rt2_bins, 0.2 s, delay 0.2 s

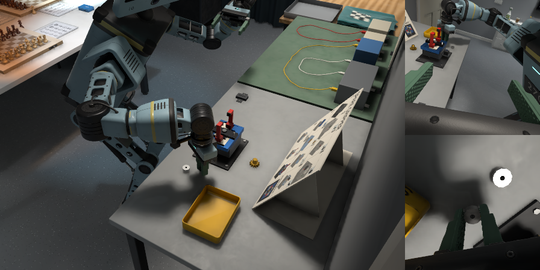R 470 -519 36, 1 0 -100, -61 79 -1, 22. L 462 67 261, -27 -94 -21, -96 27 4, 110. Base. Camera 610 -1293 870, -13 74 -66, 98 18 0

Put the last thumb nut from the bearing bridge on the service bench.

0 128 128 122 128 128 128 224 128 128 128 128 128 128 0 128 128 128
